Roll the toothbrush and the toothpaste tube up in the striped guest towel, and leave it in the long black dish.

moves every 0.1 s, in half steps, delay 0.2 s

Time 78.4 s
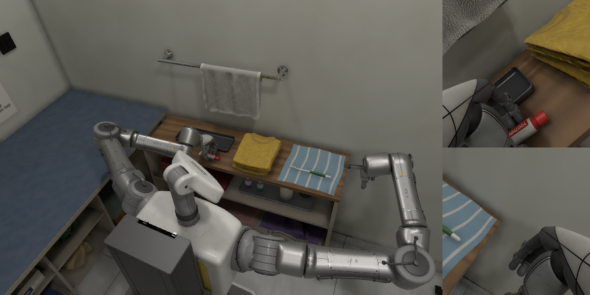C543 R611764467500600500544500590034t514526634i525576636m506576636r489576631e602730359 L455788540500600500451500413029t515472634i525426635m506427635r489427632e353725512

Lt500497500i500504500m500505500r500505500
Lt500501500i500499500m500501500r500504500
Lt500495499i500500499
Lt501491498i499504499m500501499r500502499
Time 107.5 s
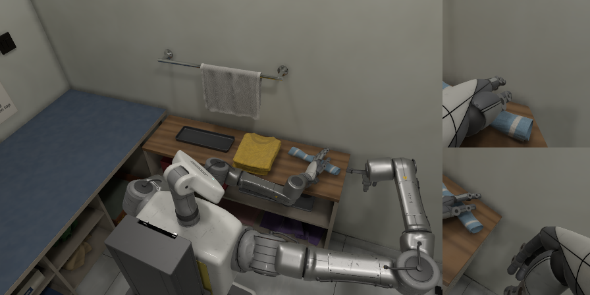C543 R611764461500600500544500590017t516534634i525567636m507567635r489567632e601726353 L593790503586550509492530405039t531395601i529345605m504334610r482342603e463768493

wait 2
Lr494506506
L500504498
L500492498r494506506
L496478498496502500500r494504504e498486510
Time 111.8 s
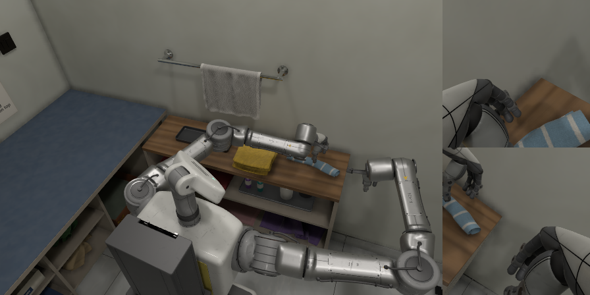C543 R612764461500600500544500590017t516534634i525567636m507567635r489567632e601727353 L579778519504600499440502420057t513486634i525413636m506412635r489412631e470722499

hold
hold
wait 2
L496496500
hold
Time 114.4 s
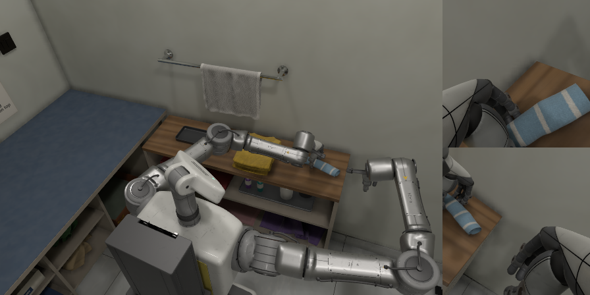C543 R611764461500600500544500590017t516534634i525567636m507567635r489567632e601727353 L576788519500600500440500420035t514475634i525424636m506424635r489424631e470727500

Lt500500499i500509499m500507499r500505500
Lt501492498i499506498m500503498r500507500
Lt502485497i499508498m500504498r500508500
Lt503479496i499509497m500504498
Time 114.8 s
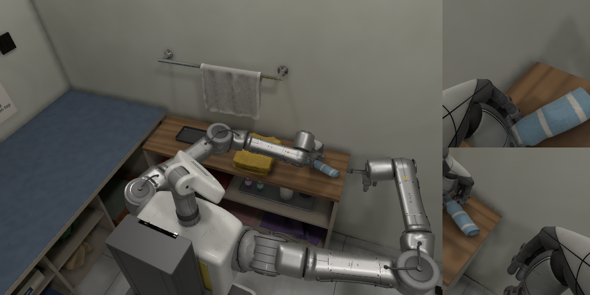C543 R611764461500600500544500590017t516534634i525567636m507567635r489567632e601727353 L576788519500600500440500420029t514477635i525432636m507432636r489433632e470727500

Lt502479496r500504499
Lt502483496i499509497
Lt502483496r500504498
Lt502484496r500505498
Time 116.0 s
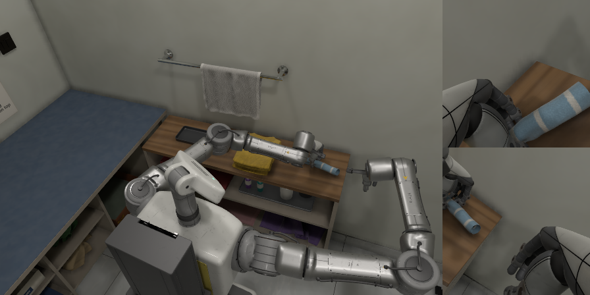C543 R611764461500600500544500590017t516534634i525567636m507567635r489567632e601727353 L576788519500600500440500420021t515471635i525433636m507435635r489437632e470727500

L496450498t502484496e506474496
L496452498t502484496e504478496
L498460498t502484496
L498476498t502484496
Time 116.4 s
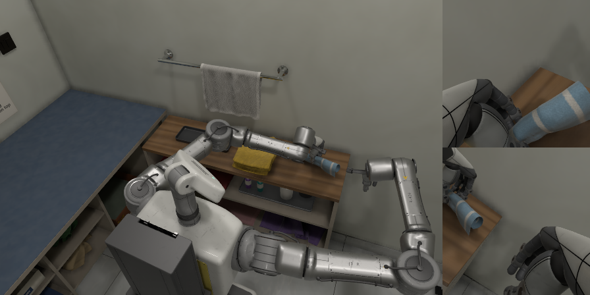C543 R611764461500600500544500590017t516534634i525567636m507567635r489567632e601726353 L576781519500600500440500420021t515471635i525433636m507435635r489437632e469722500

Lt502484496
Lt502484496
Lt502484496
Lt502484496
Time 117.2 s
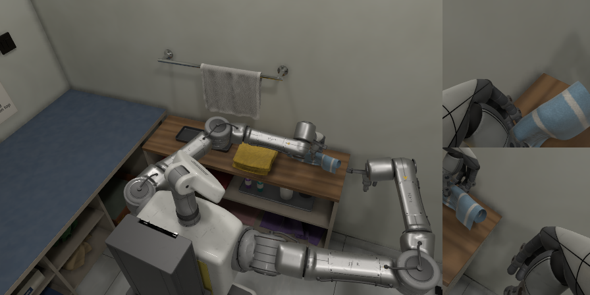C543 R611764462500600500544500590017t516534634i525567636m507567635r489567632e601726353 L576776519500600500440500420021t515471635i525433636m507435635r489437632e469719500

Lt502484496
Lt502484496
L494492500t502484496
L486478498t502484496
L476460497500498500500t502484496
L458440497500496500500t502484496
L438430502500494500500t502484496
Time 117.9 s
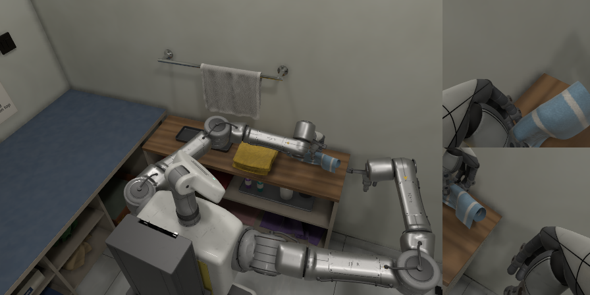C543 R612764462500600500544500590017t516534634i525567636m507567635r489567632e601726353 L575774519500600500440500420021t515471635i525433636m507435635r489437632e468718501

L416442515500494500500t502484496e433458542
L403460527498496502500t502484496e420468547
L395478538498496502500t502484496e414480547
L393490544498496502500t502484496e407494545
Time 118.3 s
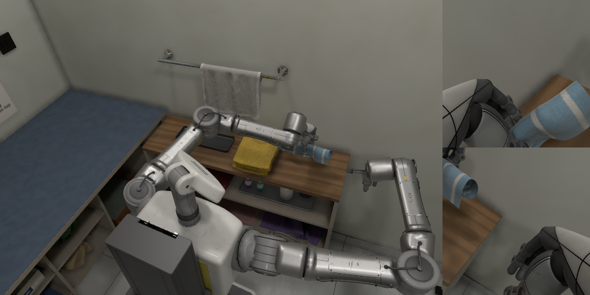C543 R611764461500600500544500590017t516534634i525567636m507567635r489567632e601726353 L560761521501600501443501418021t515471635i525433635m507435635r489437632e452708511

L393496546500496502500t502484496e407496539
L395500544500494502500t502484496e405500533
L395498544t502484496e407500527
L393500546498496502500t502484496e405498521
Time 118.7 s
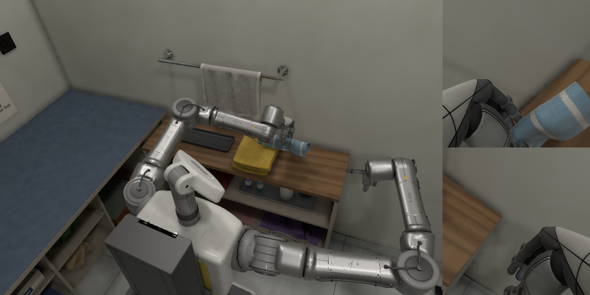C543 R611764462500600500544500590017t516534634i525567636m507567635r489567632e600726353 L541759529501600501445501416021t515471635i525433635m507435635r489437632e436706518

L393498546498496502500t502484496e404496515
L393498544498494500500t502484496e404502511
L395498544t502484496e406502505
L395498546500496502500t502484496e408500499
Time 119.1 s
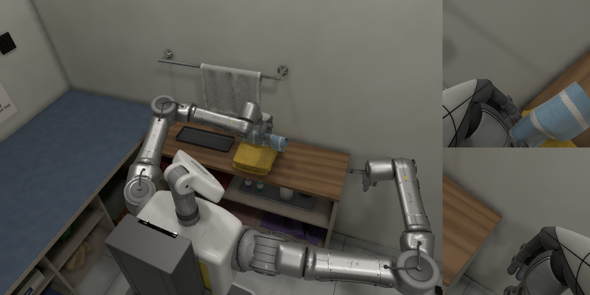C543 R611764462500600500544500590017t516534634i525567636m507567635r489567632e600726353 L518759538500600500448500414021t515471635i525433635m507435635r489437632e414705523

L395500546500496502500t502484496e410498493
L397498544500496502500t502484496
L395498544500496500500t502484496
L395498544500494500500t502484496
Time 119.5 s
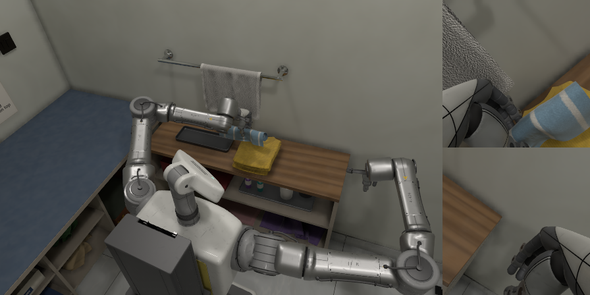C543 R611764462500600500544500590017t516534634i525567636m507567635r489567632e600726353 L493759549500600500452500413021t515471635i525433635m507435635r489437632e388705523

L395500546t502484496
L399502545500496502500t502484496e423496473
L402510551500494502500t502484496e435500474
L410518557500494500500t502484496e447506478
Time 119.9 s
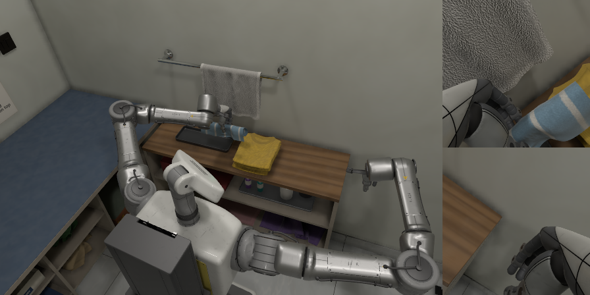C543 R611764462500600500544500590017t516534634i525567636m507567635r489567632e600726353 L471759559500600500454500411021t515471635i525433635m507435635r489437632e369705517

L428536562500494500500t502484496
L448546562500494500500t502484496
L468544549t502484496
L481530533t502484496
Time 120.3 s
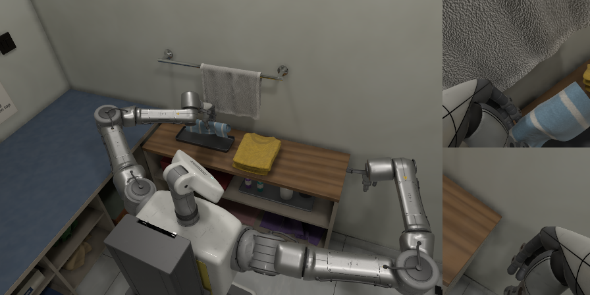C543 R611764461500600500544500590017t516534634i525567636m507567635r489567632e601726353 L456764570500600500458500409021t515471635i525433635m507434635r489437632e361707514

L493512516502498500500t502484496
L498502504t502484496
Lt502484496
Lt502484496
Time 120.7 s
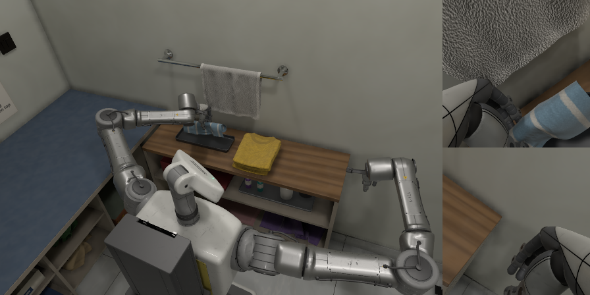C543 R611764462500600500544500590017t516534634i525567636m507567635r489567632e600726353 L451771578500600500459500409021t515471635i525434635m507434635r489437632e360711515

L498498498t502484496
Lt502484496
Lt502484496
Lt502484496
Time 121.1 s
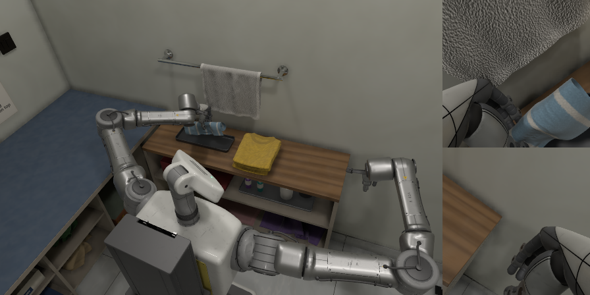C543 R611764462500600500544500590017t516534634i525567636m507567635r489567632e600726353 L451771579500600500460500408021t515471635i525434635m507434635r489438631e360711515

Lt502484496
Lt502484496
Lt501484496
Lt501485496
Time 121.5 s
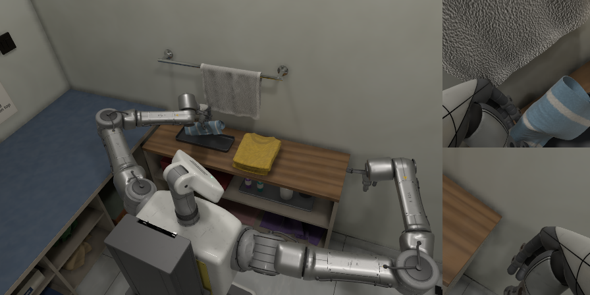C543 R611764462500600500544500590017t516534634i525567636m507567635r489567632e600726353 L451771579500600500460500408020t515470634i525434635m507433635r489438631e360711515

Lt501485496
Lt501485496
Lt501489498i499506499m499504499
Lt501493498i499504499m499503499
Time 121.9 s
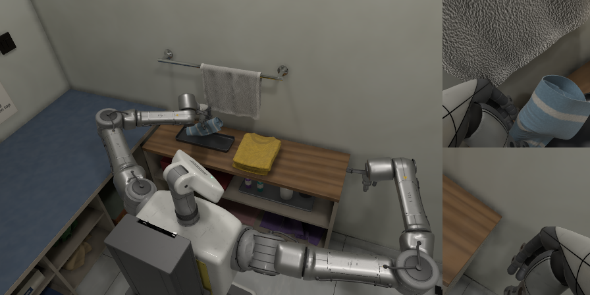C543 R611764462500600500544500590017t516534634i525567636m507567635r489567632e600726353 L451771579500600500460500408020t515469634i525434635m507432636r489439631e360711515

Lt501493498
Li499505499m500504499
Lt501492499
Lt501492499
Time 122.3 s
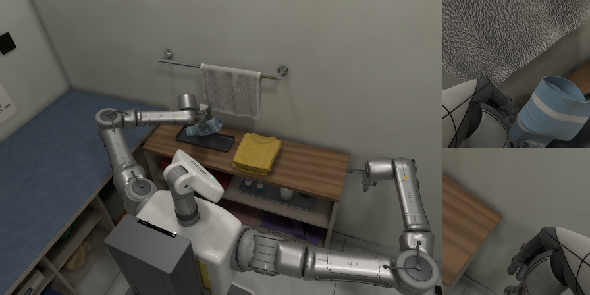C543 R611764462500600500544500590017t516534634i525567636m507567635r489567632e600726353 L451771579500600500460500408020t515469634i525434636m506432636r489439631e360711515

hold
Lt501491498i499506498
Lt501490498m500504498
hold
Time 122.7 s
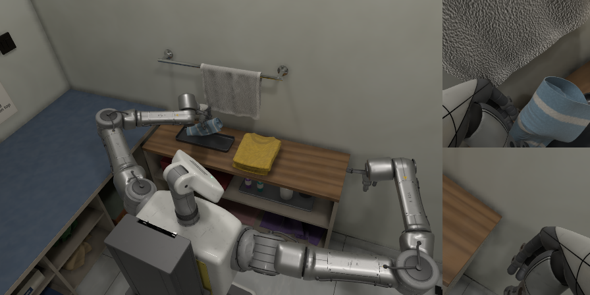C543 R611764462500600500544500590017t516534634i525567636m507567635r489567632e600726353 L451771579500600500460500408020t515470635i525434636m506432636r489440631e360711515

hold
Lt501489498m500504499
Lt501489497
Lt501489497
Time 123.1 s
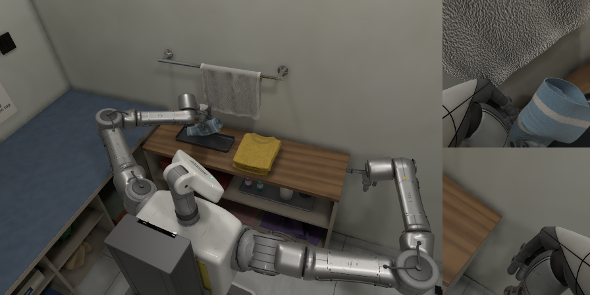C543 R611764462500600500544500590017t516534634i525567636m507567635r489567632e600726353 L451771579500600500460500408020t515470635i525434636m507433636r489440631e360711515

Lt501489497m500505498
Lt501489497i499507498
Lt501489497
Lt501489497
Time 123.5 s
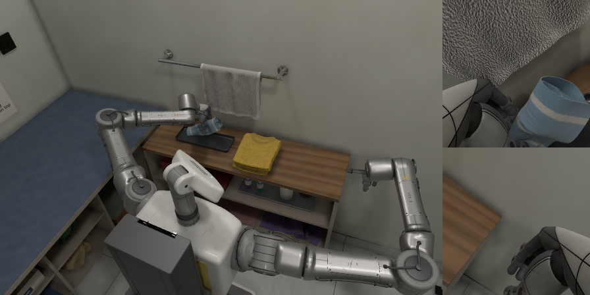C543 R611764462500600500544500590017t516534634i525567636m507567635r489567632e600726353 L451771579500600500460500408020t515469635i525434636m507432636r489440631e360711515

Lt501488497
Lt501488497
Lt501488497
Lt501488497
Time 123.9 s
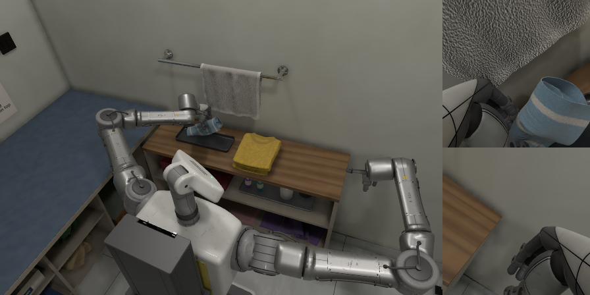C543 R611764462500600500544500590017t516534634i525567636m507567635r489567632e600726353 L451771579500600500460500408020t515469634i525434636m507432636r489440631e360711515

Lt501487497i499508498
Lt501487497
Lt501487497
Lt501487497
Lt501487497
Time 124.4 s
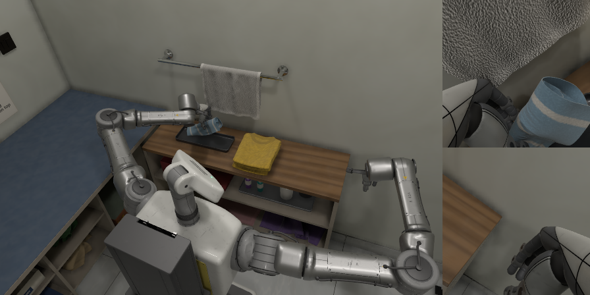C543 R611764462500600500544500590017t516534634i525567636m507567635r489567632e600726353 L451771579500600500460500408020t515469634i525434636m507432636r489440631e360711515

Lt501487497
Lt501487497
Lt501487497
Lt501487497
Lt501487497
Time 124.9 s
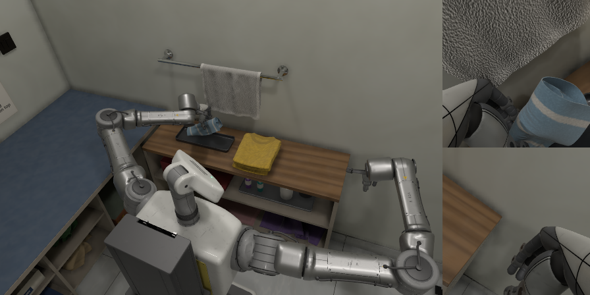C543 R611764462500600500544500590017t516534634i525567636m507567635r489567632e600726353 L451771579500600500460500408020t515469634i525434636m507432636r489440631e360711515

L500506496t501487497
L500518496t501487497
L502528494t501487497
L502530494t501487497
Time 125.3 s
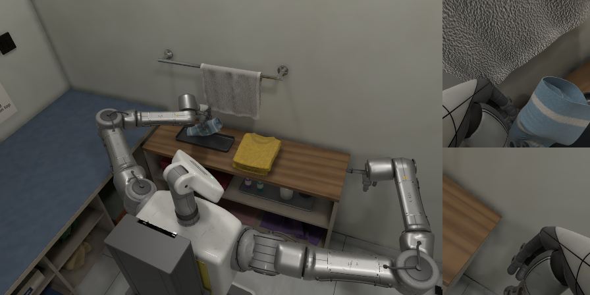C543 R611764462500600500544500590017t516534634i525567636m507567635r489567632e600726353 L451772578500600500460500408020t515469634i525434636m507432636r489440631e360711515

L500530492t501487497
L498528492t501487497
L496526490t501487497
L494522488t501487497
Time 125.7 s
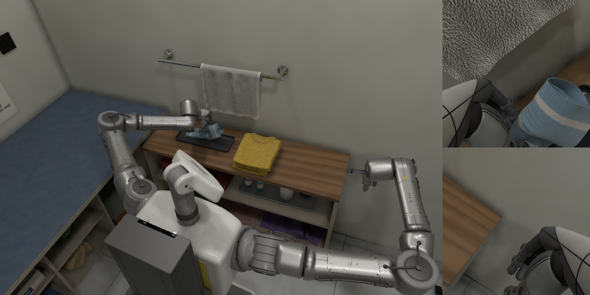C543 R611764462500600500544500590017t516534634i525567636m507567635r489567632e600726353 L451780577500600500460500408020t515469635i525434636m507432636r489440631e360715515

L494518488t501487497
L492516486t501486497
L491516484t502485496i499509497m499506498r500501500e496502498
L491514484t502483496
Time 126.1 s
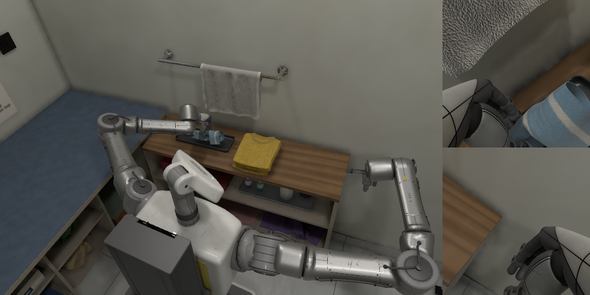C543 R611764461500600500544500590017t516534634i525567636m507567635r489567632e600726353 L451783575500600500460500408020t515470635i525434636m507433636r489438631e359717515

L494510488t502483496
Lt502483496r500502499
Lt502482495
Lt502482496i499510497
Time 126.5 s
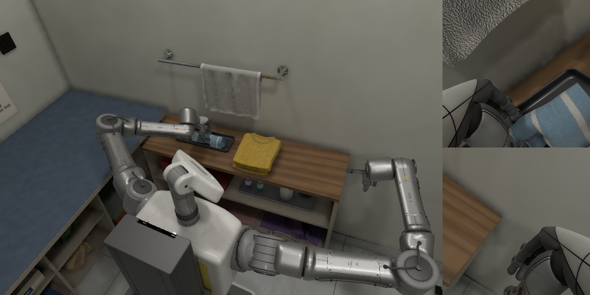C543 R611764462500600500544500590017t516534634i525567636m507567635r489567632e601726353 L449786572500600500460500408021t515471635i525434636m506434635r488437631e358717514

Lt502482496r500501500
Lt502482496
Lt502482495
Lt502481495m500505498
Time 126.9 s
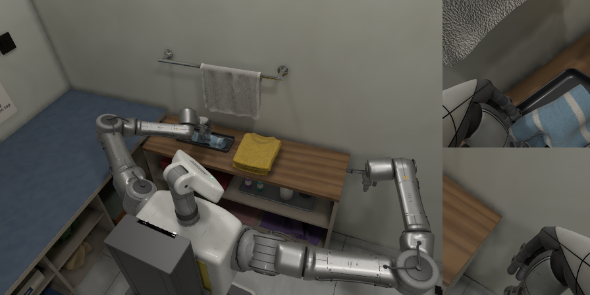C543 R611764462500600500544500590017t516534634i525567636m507567635r489567632e601726353 L449786572500600500460500408021t515471635i525434636m506434635r488436631e358717514

Lt502481495
Lt502485496i499508497m500503499r500500499
Lt500494498i499499499m500496500r500493500
Lt499504499i499489499m500488500r500486500
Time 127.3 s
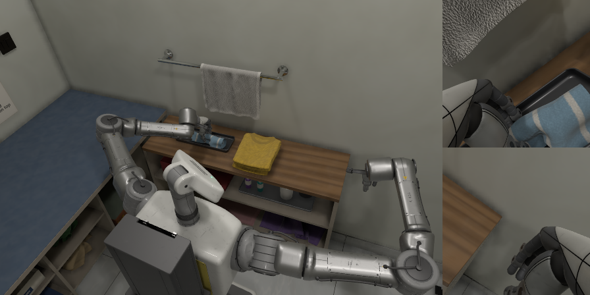C543 R611764462500600500544500590017t516534634i525567636m507567635r489567632e601726353 L449786572500600500460500408021t515471635i525434636m506434636r488436631e358717514

Lt499508499i500488499m500488499r500486500
L498496498t498509500i500489500m500491500
Li500496500
hold
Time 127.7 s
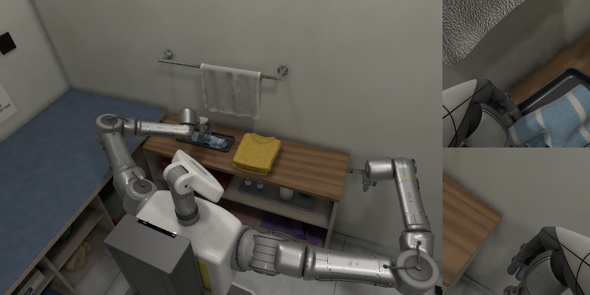C543 R611764462500600500544500590017t516534634i525567636m507567635r489567632e600726353 L449786572500600500460500408037t514476634i525423635m506422635r488421631e358717514

hold
hold
L500496500
L498488500
L498478500
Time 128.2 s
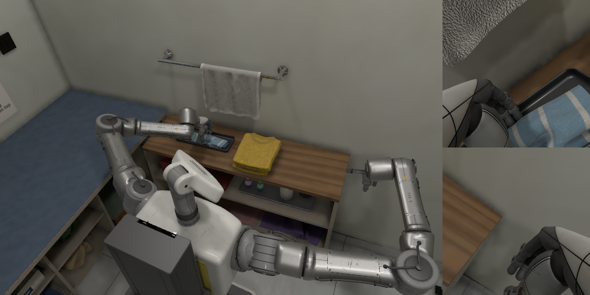C543 R611764462500600500544500590017t516534634i525567636m507567635r489567632e600726353 L449786572500600500460500408042t514479634i525420635m506420636r488420631e358717514

L498464498
L496450494
L489442480
L481436461
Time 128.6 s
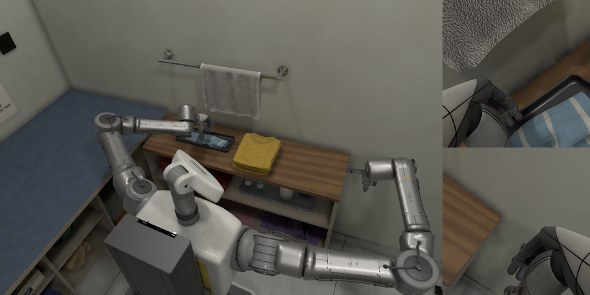C543 R611764462500600500544500590017t516534634i525567636m507567635r489567632e600726353 L449779572500600500460500408042t514479634i525420635m506420636r488420631e357714513

L474434443
L470436433e459458463
L468440431498500500500
L470444435
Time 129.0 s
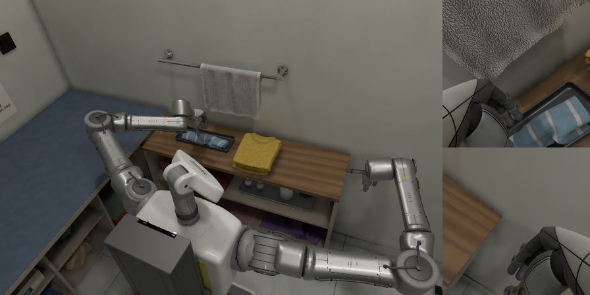C543 R611764462500600500544500590017t516534634i525567636m507567635r489567632e600726353 L445767563500600501460501408042t514479634i525420635m506420636r488420631e351708509

L476454447
L483466461
L489482476
hold
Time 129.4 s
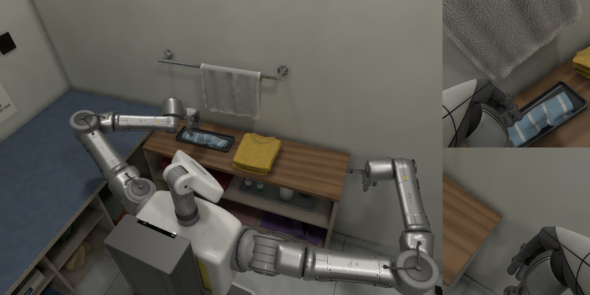C543 R611764461500600500544500590017t516534634i525567636m507567635r489567632e601726353 L439755550500600500460500408042t514479634i525420635m506420636r488420631e342701500

hold
hold
L498498498
hold
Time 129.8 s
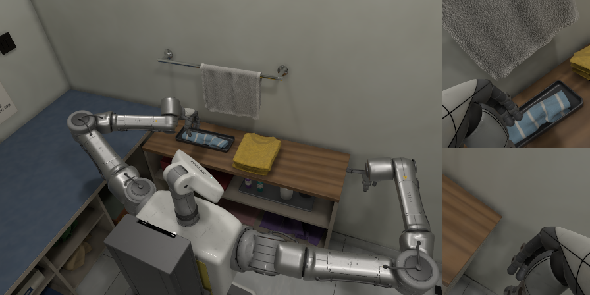C543 R611764462500600500544500590017t516534634i525567636m507567635r489567632e601726353 L439755549500600500460500408042t514479634i525420635m506420636r488420631e342700499

hold
hold
hold
hold
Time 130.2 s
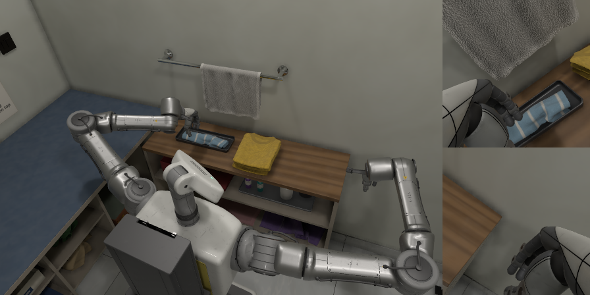C543 R611764462500600500544500590017t516534634i525567636m507567635r489567632e601726353 L439754549500600500460500408042t514479634i525420635m506420636r488420631e342700499

hold
hold
hold
hold
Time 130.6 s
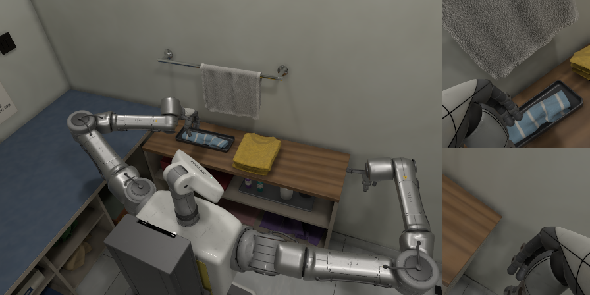C543 R611764462500600500544500590017t516534634i525567636m507567635r489567632e601726353 L439754549500600500460500408042t514479634i525420635m506420636r488420631e342700499

done
